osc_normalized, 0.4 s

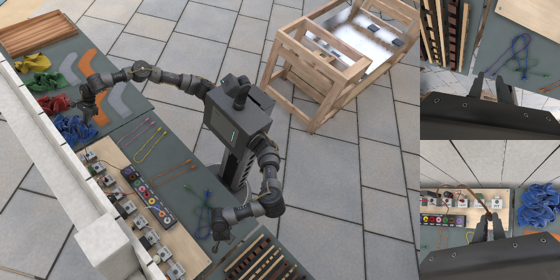R 707 -497 350, 37 13 -92, 28 -96 -2, 12. L 465 429 242, -33 -6 -94, 17 -98 0, 27. Base. Camera 923 640 1745, -41 -38 -83, -77 63 9

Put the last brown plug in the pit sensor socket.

[0.228, -0.066, -0.774, 0.100, -0.373, 0.013, 0.99, 0.000, 0.000, 0.000, 0.000, 0.000, 0.000, 0.51, 0.000, 0.000, 0.000]
